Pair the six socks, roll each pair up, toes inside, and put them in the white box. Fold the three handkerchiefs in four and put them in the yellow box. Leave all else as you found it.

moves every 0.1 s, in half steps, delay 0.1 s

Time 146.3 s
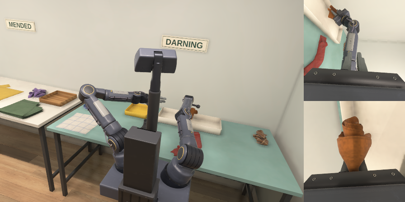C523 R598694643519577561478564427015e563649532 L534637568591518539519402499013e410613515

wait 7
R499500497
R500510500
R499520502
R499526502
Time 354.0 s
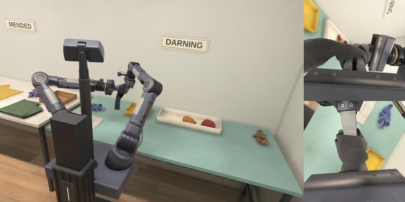C523 R458638596473593525468467589016e507595511 L455629591591517538528407477009e331606537

hold
L499500497502500501509
hold
R502500497500500500504
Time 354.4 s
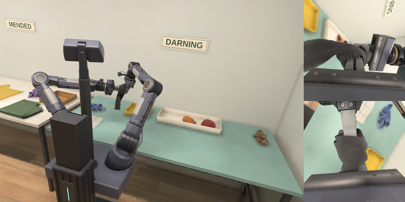C523 R458638596472593525468467589015e507595511 L455629591591518538528407476004e331606537

hold
hold
hold
hold
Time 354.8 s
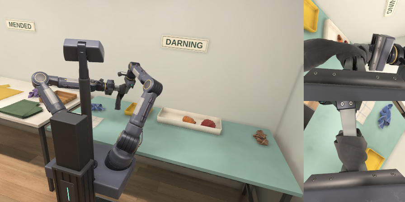C523 R458638596473593525468467589015e507595510 L455630591591518538528407476007e331606537

hold
hold
hold
hold
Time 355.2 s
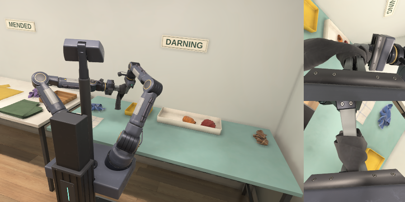C523 R458638596473593525468467589015e507595510 L455630591591518538528407476007e331606537

hold
hold
hold
hold
hold
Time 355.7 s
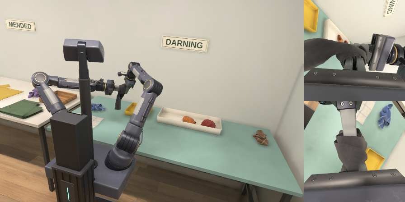C523 R458638596473593525468467589015e507595510 L455630591591518538528407476007e331606537

hold
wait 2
R504498498
R506498499
R507500500
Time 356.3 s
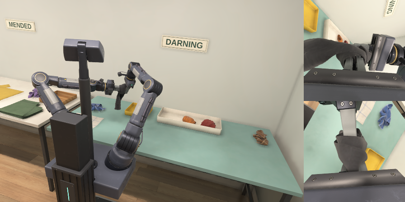C523 R458638596472593525468467589015e507595510 L455630591591518538528407476007e331606537

R507500500
R507500500 L498498499
R506500499500500500504
R506500499
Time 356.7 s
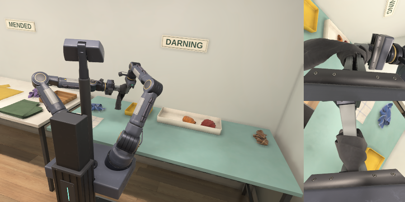C523 R460638596473593525468467589014e507595511 L455629591591518538528407476008e331606537

R506500499
R509500501
R511500502
R511500502
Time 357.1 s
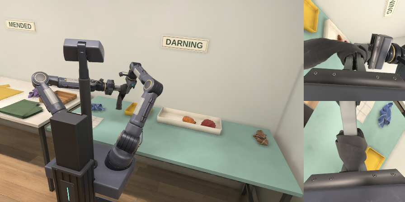C523 R461638597472593525468467589014e508595511 L455629591591518538528407476008e331606537

R511500502
R512500500
R512500500
R511500502
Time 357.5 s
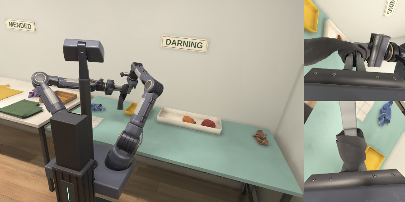C523 R463639598473593525468467589013e508596511 L455629591591518538528407476008e331606537

R512500503
R516502505
R522504507
R526504508
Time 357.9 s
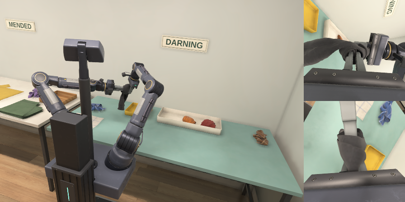C523 R466639599473593525468467589013e509596511 L455629591591518538528407476008e331606537

R528502509
R525502509
R525504509
R526504508
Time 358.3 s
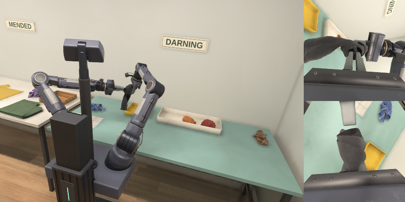C523 R471640601472593525468467589013e510598512 L455629591591518538528407476008e331606537

R526502508
R517500504
hold
hold
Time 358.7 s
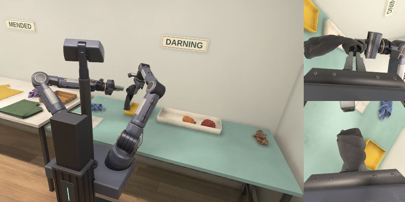C523 R476641603472593525468467589013e512599513 L455629591591518538528407476008e331606537

hold
hold
hold
hold
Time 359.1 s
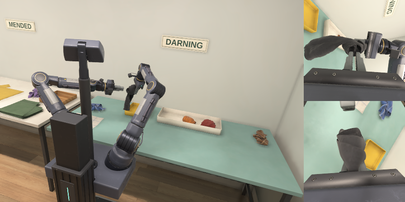C523 R476641603473593525468467589013e512599513 L455629591591518538528407476008e331606537

hold
hold
hold
hold
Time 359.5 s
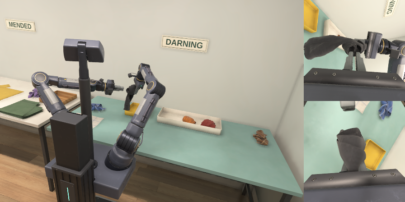C523 R476641603473593525468467589013e512599513 L455629591591518538528407476008e331606537

hold
hold
hold
hold
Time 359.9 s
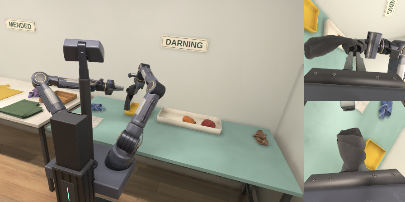C523 R476641603473593525468467589013e512599513 L455629591591518538528407476008e331606537

hold
hold
hold
hold
